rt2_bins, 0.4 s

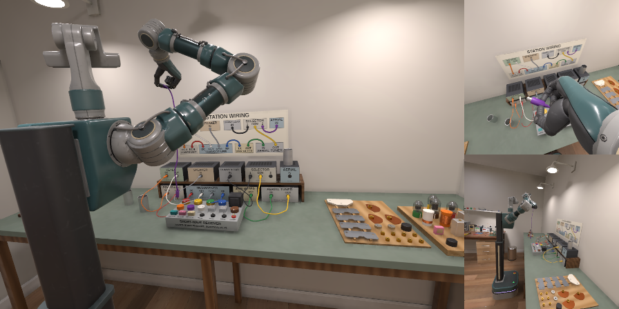R 399 -46 618, 26 55 -79, 83 -54 -11, 2, tips 18 34 106, 18 58 108, 6 45 62, -10 43 56, -23 43 51. Base. Camera -462 -488 529, 96 20 -21, 19 -98 -6

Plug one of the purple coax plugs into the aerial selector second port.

0 128 129 128 128 128 128 255 128 128 128 128 128 128 128 128 128 128 128 128 128 128 128 130 99 128
